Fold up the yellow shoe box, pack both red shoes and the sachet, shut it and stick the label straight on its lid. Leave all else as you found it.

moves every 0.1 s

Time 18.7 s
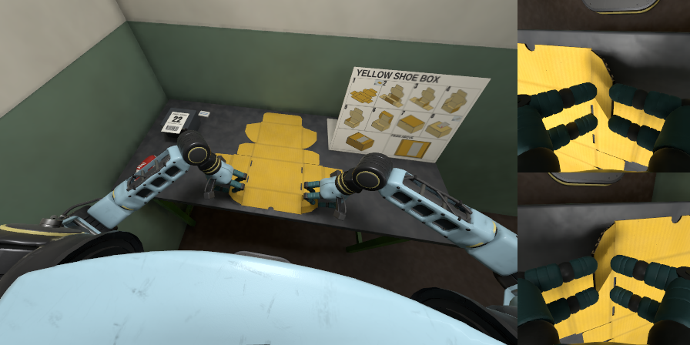C560 R544636302467594506407466515009t519488607i519514609m481514609r481488607e616582245 L479636313533594495407534515009t519511607i519486609m481486609r481512607e402600269

R474491503501500505500r500501501 L525491494499500495500t500500501r500499501e517511503
R474494503501500507500t500499503 L526494494499500493500t500502502r500501503
R473496503502500508500r500498504 L526496494499500492500t500503503r500502503
R473499503502500508500t500496505r500496504 L527499494498500492500t500504504r500503504
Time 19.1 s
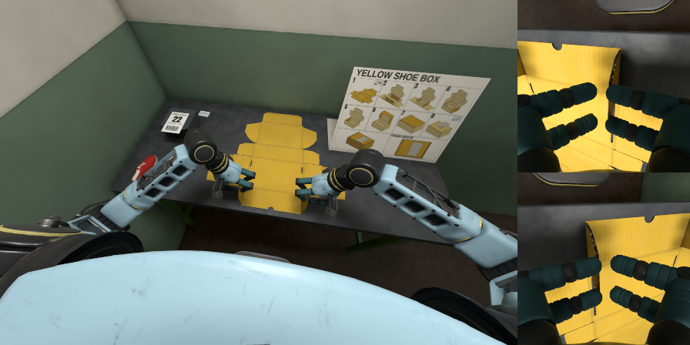C560 R536632303461592507409460514007t519491606i519514609m481514609r481491606e614585248 L487632311539592494409540515007t519510606i519486609m481486609r481510606e407603270

R474503503502500508500r500495504 L525504494498500492500t500505504r500504504
R476509503501500509500t500495505r500495504 L524509494498500491500t500506505r500505505
R479514502501500509500t500494504r500494504 L521515495499500491500r500506505
R481518502501500509500t500494504 L518519495499500491500t500506504r500507505
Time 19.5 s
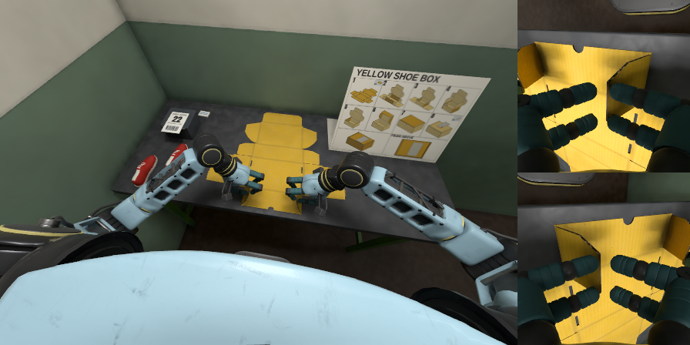C560 R529634304454588507413453514010t519488610i519514609m481514609r481488609e611589249 L494634310546588492413547514010t519513609i519486609m481486609r481511608e411606269

R485518502502500507500t500496501r500499500 L515519496499500492500t500500499
R487519501502500505500 L512518497
R489518500t500499500 L510518497500500497500
R490517500r500501499 L509517498r500501500
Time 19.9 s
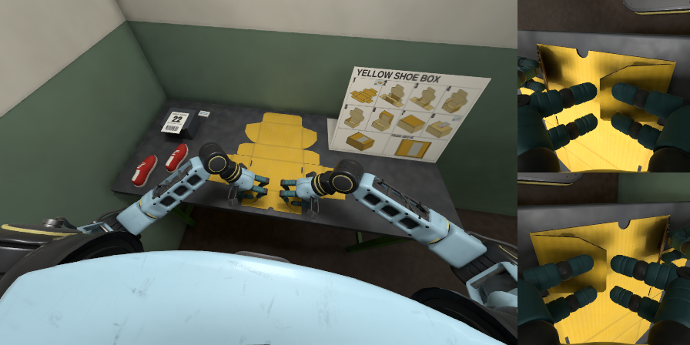C560 R523640305447584509417446513014t519483611i519514609m481514609r481485610e608592248 L499640309553584491417554513012t519514609i519486609m481486609r481516611e412608266

R492516500t500501499 L507516498
R494513500 L506513498
R496509500t500502499 L504509498r500499499
R498504500 L501505498
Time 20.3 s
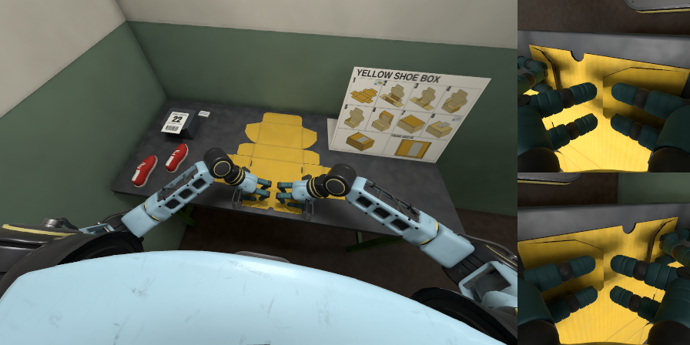C560 R521644306447584509417446512012t519486609i519514609m481514609r481486609e606594248 L501645309553584492417554514011t519514609i519486609m481486609r481514609e414609265

R501498499 L498498499
R506489499499501498500 L493490500500500502500
R514475499499501495500 L486476504501500505500
R522463500499500491500 L479463507501500509500
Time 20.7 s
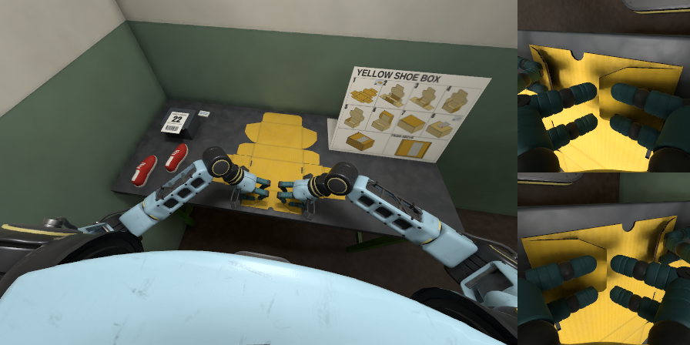C560 R523642305448585509416448513011t519486609i519514609m481514609r481486609e607593248 L500642309552585492416552514011t519514609i519486609m481486609r481514609e413608266

R529457505498500487500 L474457514502500512500
R533458511497500485500 L472458522502500515500
R535466522497500487500 L473466533502500514500r500499500e507487534
R536477532498500490500 L476476542501500511500
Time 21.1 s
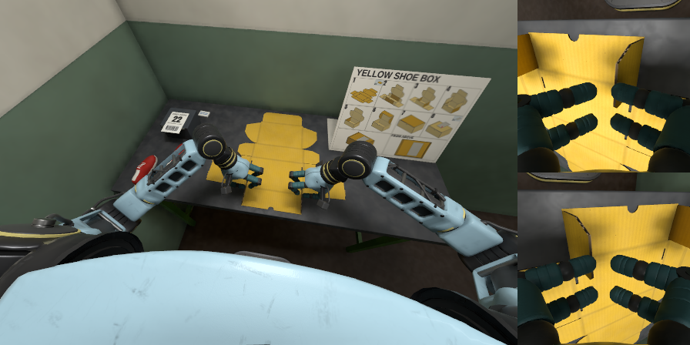C560 R533629309461592507409460515012t519486610i519514609m481514609r481486609e610586253 L491629315539592494409540515011t519514609i519486609m481486609r481515610e412604275

R536488541 L479488551501500507500
R537496547500500496500 L481496556
R537501550500500498500 L481501560
R536503552 L481504561
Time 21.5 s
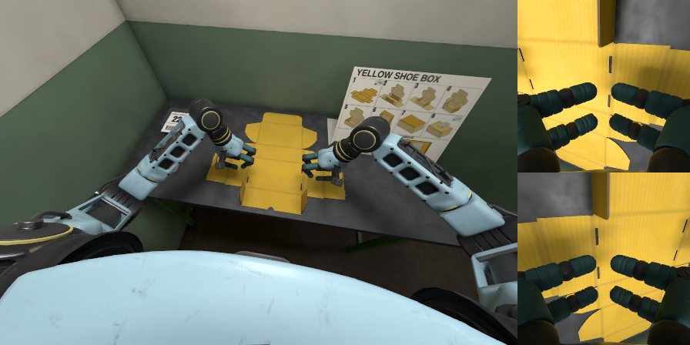C560 R545627323466594505407465515012t519486610i519514609m481514609r481486609e609583258 L484627333534594494407534515011t519514609i519486609m481486609r481514609e415599284

R534508551 L483508560
R531513550 L486513557
R526522545 L489522551
R521528539 L492528544
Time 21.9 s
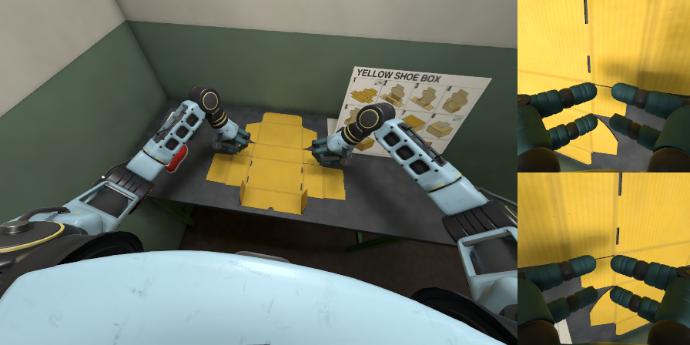C560 R556631339466594505407465515012t519486610i519514609m481514609r481486609e604583266 L480631351534594493407534515011t519514609i519486609m481486609r481514609e420595292

R514528530 L495528533
R509523521 L498523523
R505515512 L499514513
L499507505
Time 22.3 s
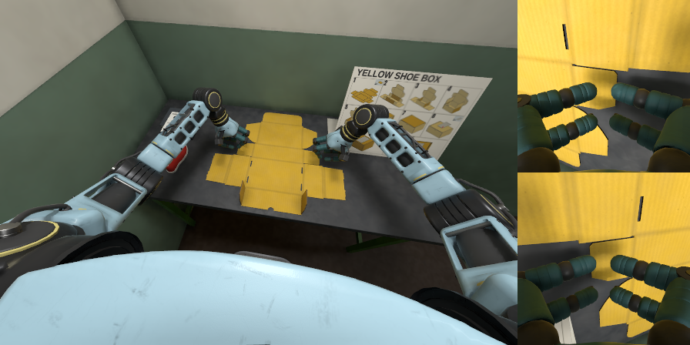C560 R559639348466594505407465515012t519486610i519514609m481514609r481486609e599583271 L479639361534594494407534515011t519514609i519486609m481486609r481514609e425593296

hold
hold
L500500499
hold
